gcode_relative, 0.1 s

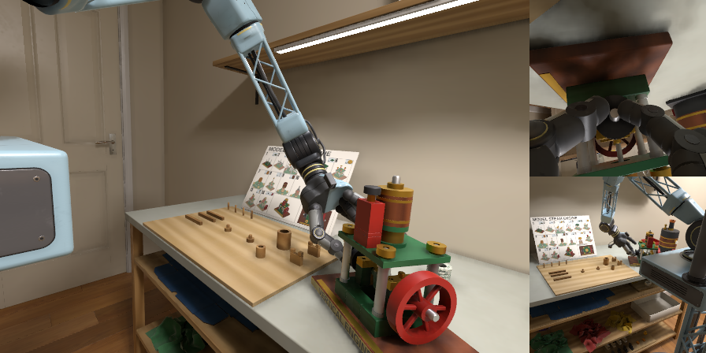R 629 -148 880, -26 -67 -69, 81 -54 23, 7, tips 0 -21 176, 30 94 176, 0 10 176, -30 94 177. Camera 132 -349 1096, 73 66 -15, 68 -74 5

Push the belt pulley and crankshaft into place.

G91 G1 X0.0 Y0.0 Z0.0 A0.0 B0.0 C0.0 S0.0
M100 (thumb) 0.0 -3.2 0.8
M100 (index) 0.0 7.8 -3.8
M100 (middle) 0.0 6.4 2.8
M100 (ring) 0.0 7.6 -3.7
